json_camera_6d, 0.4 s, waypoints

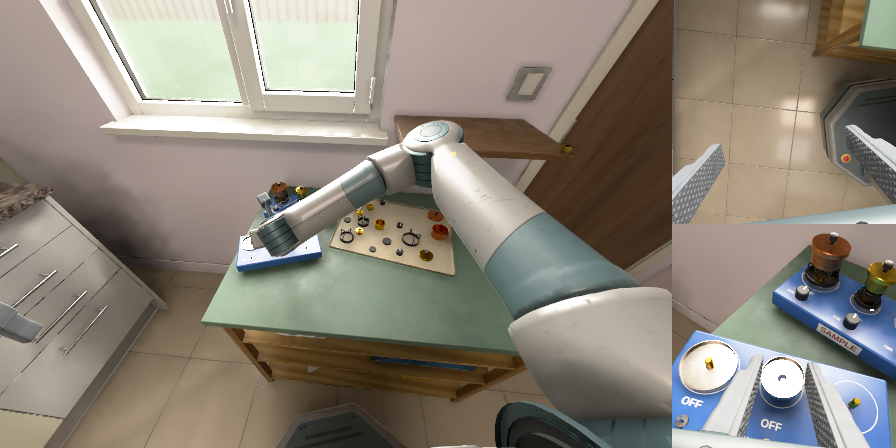R -183 25 700, -27 1 96, 93 -24 26, 45. L -504 159 306, 0 73 69, 99 -11 12, 128. Base. Head -10 43. Camera 1352, 0 -73 -69
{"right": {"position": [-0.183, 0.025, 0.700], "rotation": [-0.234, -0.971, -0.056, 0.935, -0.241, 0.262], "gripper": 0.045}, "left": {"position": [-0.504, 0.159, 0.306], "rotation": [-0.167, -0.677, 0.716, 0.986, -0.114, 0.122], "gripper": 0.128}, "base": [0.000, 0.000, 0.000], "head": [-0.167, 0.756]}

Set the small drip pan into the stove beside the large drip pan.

{"right": {"position": [-0.183, 0.039, 0.712], "rotation": [-0.229, -0.972, -0.052, 0.940, -0.235, 0.249], "gripper": 0.035}, "left": {"position": [-0.504, 0.159, 0.306], "rotation": [-0.167, -0.678, 0.716, 0.986, -0.113, 0.123], "gripper": 0.128}, "base": [0.000, 0.000, 0.000], "head": [-0.164, 0.756]}
